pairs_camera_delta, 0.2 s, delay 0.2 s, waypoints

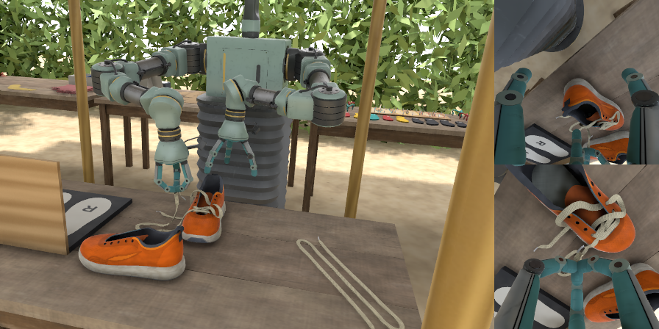R -197 72 1112, 4 94 34, 2 34 -94, 0, tips 0 -7 134, 6 4 134, -5 3 135. L -54 7 1253, -11 96 27, 92 20 -33, 142, tips 0 82 147, 71 -41 147, -71 -41 147. Base. Camera 535, 5 -95 -32

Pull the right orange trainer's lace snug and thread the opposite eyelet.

R: position x=+0 y=+0 z=-1 rotation rx=+0.0 ry=+0.0 rz=-0.1 thumb thumb_x=+0 thumb_y=+6 thumb_z=-4 index index_x=-8 index_y=-5 index_z=-6 middle middle_x=+8 middle_y=-5 middle_z=-6 | L: position x=+0 y=+0 z=+0 rotation rx=-0.1 ry=+0.0 rz=-0.1 thumb thumb_x=+0 thumb_y=+0 thumb_z=+0 index index_x=+0 index_y=+0 index_z=+0 middle middle_x=+0 middle_y=+0 middle_z=+0 | base forward=+0 left=+0 turn_left=+0.0
